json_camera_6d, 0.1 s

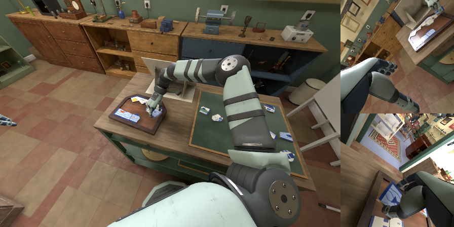R -79 -3 616, -4 66 75, -66 54 -52, 32, tips 12 10 104, 12 70 105, 5 38 53, -8 36 47. L -486 69 312, 0 60 80, -15 79 -59, 81, tips 13 10 103, 18 -89 104, 3 -90 105, -11 -90 102. Base. Head -21 53. Camera 565, 0 -61 -80
{"right": {"position": [-0.079, -0.003, 0.616], "rotation": [0.750, 0.513, -0.419, -0.661, 0.544, -0.517], "gripper": 0.032, "thumb": [0.012, 0.010, 0.104], "index": [0.012, 0.070, 0.105], "middle": [0.005, 0.038, 0.053], "ring": [-0.008, 0.036, 0.047]}, "left": {"position": [-0.486, 0.069, 0.312], "rotation": [0.989, 0.119, -0.085, -0.147, 0.792, -0.593], "gripper": 0.081, "thumb": [0.013, 0.010, 0.103], "index": [0.018, -0.089, 0.104], "middle": [0.003, -0.090, 0.105], "ring": [-0.011, -0.090, 0.102]}, "base": [0.000, 0.000, 0.000], "head": [-0.375, 0.919]}

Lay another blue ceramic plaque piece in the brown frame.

{"right": {"position": [-0.101, 0.017, 0.606], "rotation": [0.892, 0.359, -0.276, -0.451, 0.648, -0.614], "gripper": 0.017, "thumb": [0.013, 0.022, 0.103], "index": [0.014, 0.058, 0.104], "middle": [0.005, 0.037, 0.053], "ring": [-0.008, 0.035, 0.047]}, "left": {"position": [-0.487, 0.070, 0.312], "rotation": [0.989, 0.119, -0.086, -0.147, 0.792, -0.593], "gripper": 0.081, "thumb": [0.013, 0.010, 0.103], "index": [0.018, -0.089, 0.104], "middle": [0.003, -0.089, 0.105], "ring": [-0.011, -0.090, 0.102]}, "base": [0.000, 0.000, 0.000], "head": [-0.376, 0.919]}
